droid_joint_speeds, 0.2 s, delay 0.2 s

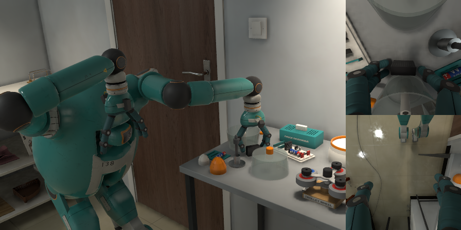R joints 131 68 -63 125 121 -99 1, 354 -117 209, 0 0 -100, 0 100 0, 126, tips 0 -75 146, 12 74 147, -12 74 147. L joints 131 -3 113 109 -94 -84 -23, 472 377 32, 0 0 -100, -58 -82 0, 61, tips 0 40 146, 12 -39 147, -12 -38 147. Torso joints 375. Base. Camera 1214 -751 643, -68 66 -33, 72 69 -8

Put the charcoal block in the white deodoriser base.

[0.00, 0.00, 0.00, 0.00, 0.00, 0.00, 0.00, 0.00, 0.000, 0.000, 0.000, 0.000, 0.000, 0.000, 0.000, 0.000, 0.000, 0.00, 0.00, 0.00, 0.00, 0.00, 0.00, 0.00, 0.62, 0.000, -0.012, 0.000, 0.000, 0.011, 0.000, 0.000, 0.011, 0.000, 0.000, 0.000, 0.000, 0.00]
